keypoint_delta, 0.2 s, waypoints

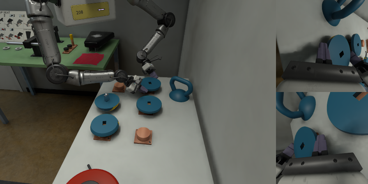R 38 609 843, 81 59 -3, -38 49 -78, 0. L 113 609 995, 52 58 -62, -39 -48 -78, 0. Base. Camera 653, 0 59 81, 100 0 0

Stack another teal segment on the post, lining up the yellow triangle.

R504491507502497504502498504 L497491492494496493498501500 B500500500
